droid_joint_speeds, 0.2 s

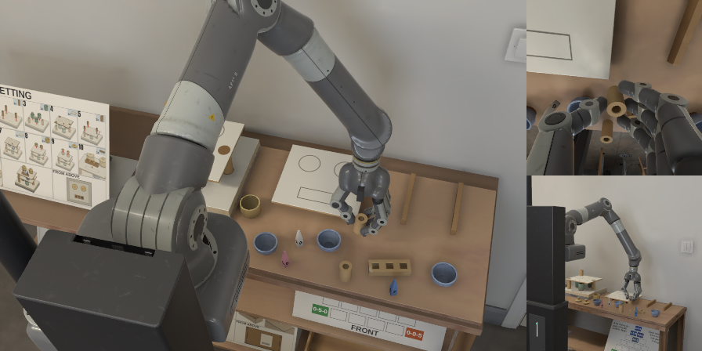R joints 3 66 -34 105 44 41 8, 452 -262 89, -14 0 -99, 0 -100 0, 23, tips 0 -22 175, 30 14 176, 0 25 179, -30 16 176. Torso joints 931. Camera -404 -336 1302, 60 21 -77, 25 -97 -7

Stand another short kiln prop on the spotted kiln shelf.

[-0.37, -0.36, -0.11, 0.36, -0.09, 0.06, 0.20, 0.95, 0.000, 0.000, 0.000, 0.000, 0.000, 0.000, 0.000, 0.000, 0.000, 0.000, 0.000, 0.000, 0.000]
